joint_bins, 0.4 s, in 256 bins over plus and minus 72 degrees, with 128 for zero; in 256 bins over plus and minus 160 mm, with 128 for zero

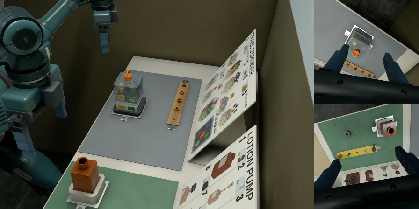R joints 155 37 -121 96 -41 99 -131, 371 -189 318, 0 0 -100, 0 100 0, 110. L joints 142 68 -102 118 -55 112 -106, 305 293 253, 0 0 -100, -33 95 0, 70. Torso joints 261. Base. Camera 681 -582 743, -18 76 -62, 97 23 1

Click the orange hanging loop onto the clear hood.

done
